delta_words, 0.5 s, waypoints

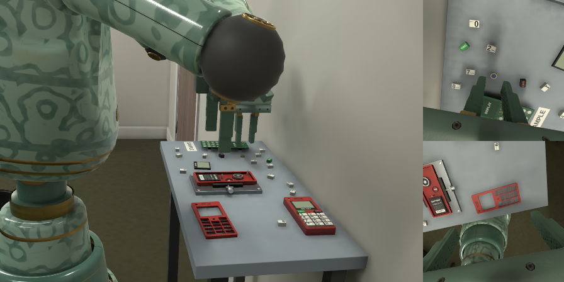R 26 248 797, 0 100 0, 19 0 -98, 110. L 109 363 1147, 0 100 0, -98 0 -21, 25. Base. Camera 1196, 2 31 95, 100 -6 0

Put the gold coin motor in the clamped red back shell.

L down 40 near 1 ccw 1 close 1 B500500500
